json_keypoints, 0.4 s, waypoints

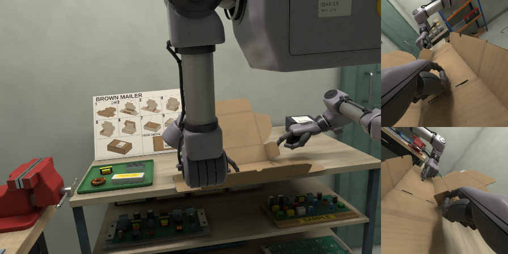R 458 -167 883, 13 35 -93, 30 88 37, 0, tips 32 78 94, 26 109 121, 5 40 64, -11 37 59, -27 36 54. L 396 121 846, 2 -19 -98, -14 97 -19, 0, tips 33 -78 95, 27 -112 121, 5 -40 64, -11 -37 59, -27 -36 54. Base. Camera -490 296 1268, 96 -9 -25, -12 -99 -8
{"right": {"points": [441.9, -208.7, 994.6, 454.5, -175.4, 879.6, 460.6, -157.9, 887.1], "thumb": [32.2, 77.8, 94.1], "index": [26.4, 109.2, 121.4], "middle": [5.0, 40.0, 63.9], "ring": [-11.2, 37.4, 58.7], "little": [-26.9, 36.4, 54.2]}, "left": {"points": [393.6, 143.9, 964.0, 394.5, 130.5, 844.3, 397.3, 111.1, 848.2], "thumb": [32.6, -77.8, 94.8], "index": [26.6, -111.5, 120.7], "middle": [5.0, -40.1, 63.9], "ring": [-11.2, -37.3, 59.0], "little": [-26.8, -35.7, 54.0]}, "base": [0.0, 0.0, 0.000]}

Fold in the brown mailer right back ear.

{"right": {"points": [441.1, -151.1, 965.4, 479.6, -109.0, 859.3, 481.2, -91.5, 868.7], "thumb": [32.9, 78.5, 94.7], "index": [26.4, 111.1, 121.0], "middle": [5.0, 40.1, 63.8], "ring": [-11.2, 37.4, 59.2], "little": [-26.6, 36.3, 54.9]}, "left": {"points": [388.1, 143.3, 952.3, 388.4, 137.3, 832.0, 391.1, 117.7, 834.7], "thumb": [32.6, -77.7, 95.1], "index": [23.7, -78.5, 126.3], "middle": [5.0, -40.1, 64.2], "ring": [-11.0, -36.6, 59.6], "little": [-26.5, -35.9, 54.5]}, "base": [-0.1, 0.2, 0.000]}
